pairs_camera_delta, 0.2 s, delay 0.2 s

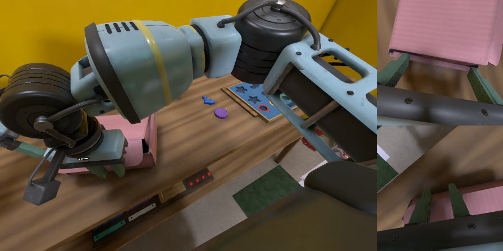R -174 104 348, 0 65 76, -99 7 -7, 30. L -338 34 407, 48 54 69, 11 74 -66, 100. Base. Head -24 48. Camera 404, 0 -67 -74

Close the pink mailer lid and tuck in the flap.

R: position x=-5 y=-35 z=+11 rotation rx=+0.3 ry=+0.2 rz=+0.3 grip=+1 | L: position x=+0 y=+9 z=+10 rotation rx=+0.3 ry=-0.5 rz=+0.8 grip=+1 | base forward=+0 left=+0 turn_left=+0.0
